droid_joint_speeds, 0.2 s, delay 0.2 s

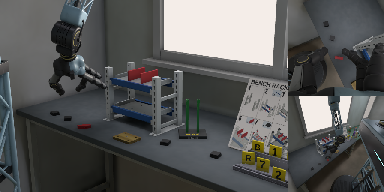R joints 44 74 -2 134 -41 -53 49, 422 -182 157, 53 17 -83, 45 -89 10, 43, tips 0 -38 176, 30 120 161, 0 28 178, -30 125 157. Torso joints 783. Camera -1200 -755 604, 95 17 -27, 17 -99 -1

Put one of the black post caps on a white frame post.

[-0.02, 0.32, 0.25, -0.40, 0.20, 0.09, 0.22, 0.73, 0.000, 0.001, 0.004, 0.000, 0.000, 0.000, 0.000, 0.023, 0.006, 0.000, 0.000, 0.000, 0.000]
